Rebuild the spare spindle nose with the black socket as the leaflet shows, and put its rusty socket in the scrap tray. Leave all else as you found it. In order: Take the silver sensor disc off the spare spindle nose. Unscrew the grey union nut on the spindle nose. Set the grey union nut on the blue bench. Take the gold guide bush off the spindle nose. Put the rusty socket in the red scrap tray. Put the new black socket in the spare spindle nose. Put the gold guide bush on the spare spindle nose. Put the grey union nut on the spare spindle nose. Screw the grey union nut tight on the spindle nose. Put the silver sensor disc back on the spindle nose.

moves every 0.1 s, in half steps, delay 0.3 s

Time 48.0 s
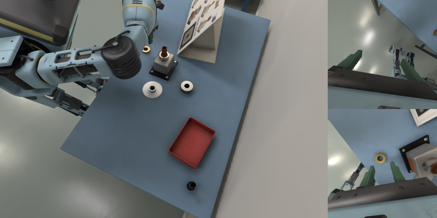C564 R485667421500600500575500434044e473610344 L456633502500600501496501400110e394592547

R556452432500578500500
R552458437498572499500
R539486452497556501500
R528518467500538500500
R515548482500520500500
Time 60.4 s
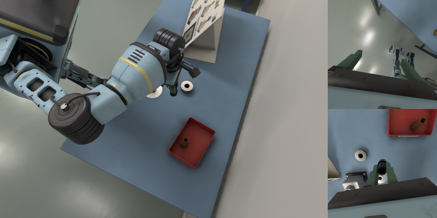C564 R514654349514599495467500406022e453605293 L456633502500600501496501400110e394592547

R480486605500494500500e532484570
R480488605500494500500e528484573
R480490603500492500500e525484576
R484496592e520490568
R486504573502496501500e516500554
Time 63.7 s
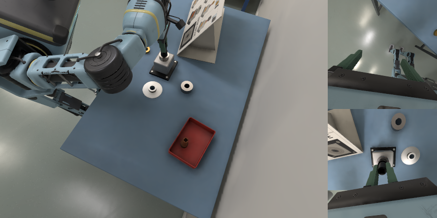C564 R506655397515599496477500403022e468601327 L456633502500600501496501400110e394592547

R500508500
R500508500
R500510500
R500510500
R500510500
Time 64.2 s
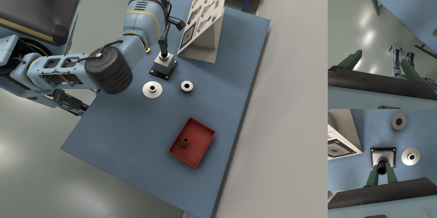C564 R506657397515599497478500403022e469601326 L456633502500600501496501400110e394592547

R500508500
R500508500
R500512500
R500516500
R502500501500500500500
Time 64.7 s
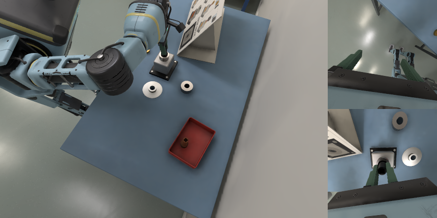C564 R506659397515599497478500403022e469603326 L456633502500600501496501400110e394592547

R500500500499500502500
hold
hold
hold
hold
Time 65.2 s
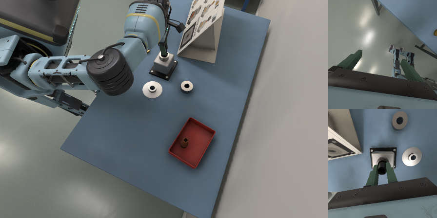C564 R506659397515599496477500403022e469603326 L456633502500600501496501400110e394592547

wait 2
R500500500500502500500
R498504499
R498508499
R500508500
R500508500
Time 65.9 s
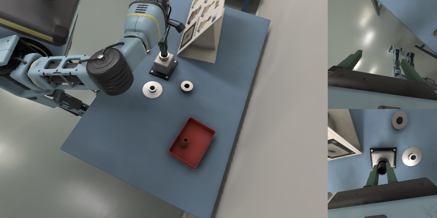C564 R506659397515599496477500403022e469603326 L456633502500600501496501400110e394592547

hold
R500502500
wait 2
R500500500499500502510
R500498500499500502514
hold
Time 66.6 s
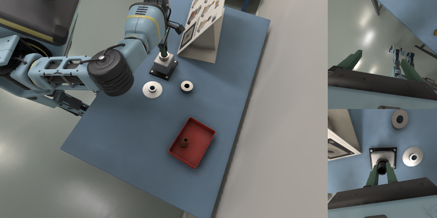C564 R506661397515599496477500403022e469604326 L456633502500600501496501400110e394592547

hold
hold
R500498500
R500488500
R500474500
R499454502
